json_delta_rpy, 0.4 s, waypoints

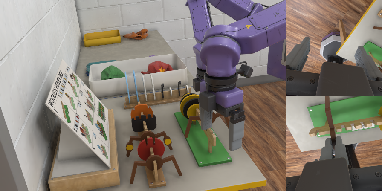R 419 -139 179, 0 0 -100, -32 -95 0, 8. L 590 140 288, 0 0 -100, 0 -100 0, 94. Base. Camera 982 625 688, -36 -83 -42, -90 43 -10

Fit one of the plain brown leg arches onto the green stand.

{"right": {"position": {"x": -0.1, "y": 0.0, "z": -28.7}, "rotation": {"roll": -0.5, "pitch": 0.0, "yaw": 0.0}, "grip": 0.00}}
